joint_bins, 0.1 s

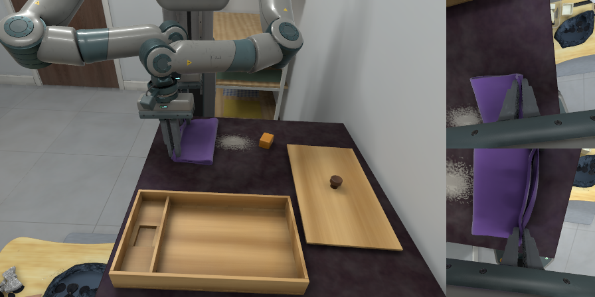R joints 57 31 -92 129 -125 88 -68, 384 -75 17, 2 8 -100, -26 -96 -9, 8. L joints 58 -3 -79 79 54 -99 62, 544 -121 18, 3 8 -100, -27 -96 -8, 8. Torso joints 788. Base. Camera 1153 -139 497, -77 19 -61, 21 98 4

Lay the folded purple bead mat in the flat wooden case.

132 126 131 132 134 132 132 8 131 130 131 133 131 123 130 11 128 128 128 128
